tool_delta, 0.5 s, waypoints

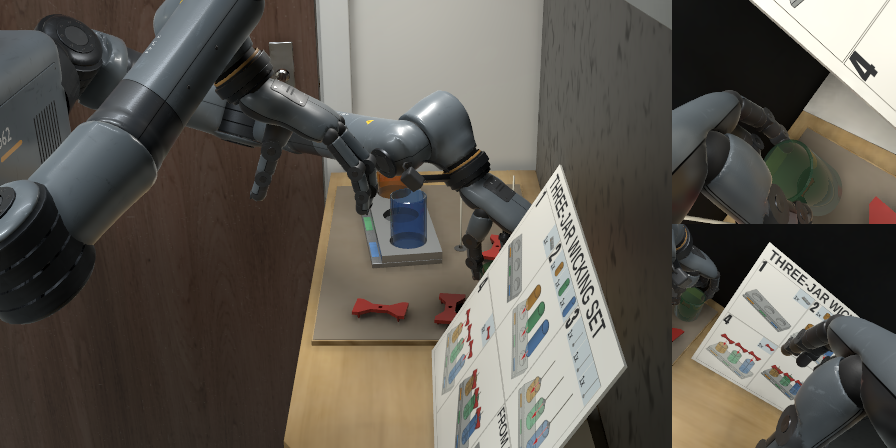R -46 469 1044, 0 100 0, 99 0 -13, 96, tips 17 -13 122, 29 106 123, 6 107 125, -18 107 121. L 195 681 1216, 0 100 0, -89 0 46, 32, tips 16 -12 124, 26 -77 125, 6 -44 68, -13 -40 60. Base. Camera 753, -2 44 90, 100 4 0

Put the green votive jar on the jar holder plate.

R500499500 L444566444500501506485t502489499i499511498m500500496r500499497 B500500500
